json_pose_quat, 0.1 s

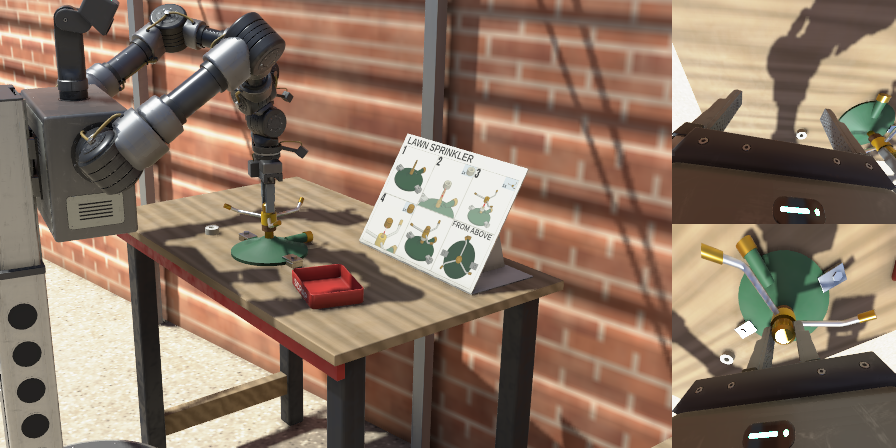R 476 -64 962, 0 0 -100, -13 -99 0, 29. L 584 245 1027, 0 0 -100, 0 -100 0, 110. Base. Camera -283 -2043 1619, 41 86 -32, 90 -43 0
{"right": {"position": [0.476, -0.064, 0.962], "rotation": [0.000, -0.998, 0.064, 0.001], "gripper": 0.029}, "left": {"position": [0.584, 0.245, 1.027], "rotation": [0.000, -1.000, 0.000, 0.001], "gripper": 0.110}, "base": [0.000, 0.000, 0.000]}

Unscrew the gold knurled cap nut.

{"right": {"position": [0.476, -0.064, 0.963], "rotation": [0.000, -1.000, 0.019, 0.001], "gripper": 0.000}, "left": {"position": [0.584, 0.245, 1.026]}}
